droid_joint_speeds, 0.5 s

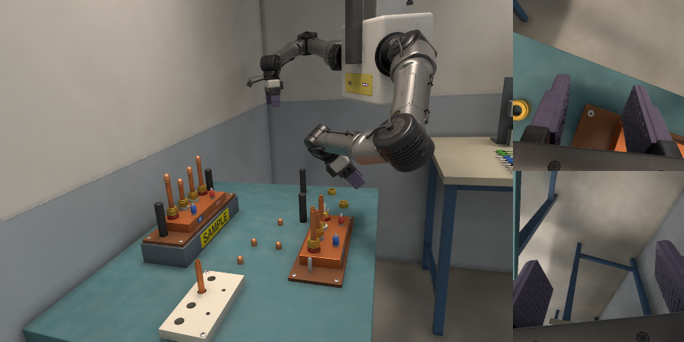R joints 5 102 -12 138 -87 76 -135, 308 -398 323, 0 0 -100, 0 -100 0, 94. L joints 46 51 -86 130 85 -104 65, 200 227 137, -61 21 -76, 31 95 1, 49. Torso joints 499. Base. Camera 675 1197 519, -16 -94 -30, -98 19 -8

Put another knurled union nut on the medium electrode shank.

[-0.01, -0.01, 0.01, 0.00, 0.00, 0.00, 0.01, 0.00, -0.08, -0.59, -0.19, -0.43, -0.17, 0.12, 0.13, 0.48, 0.001, 0.000, 0.000, 0.000]
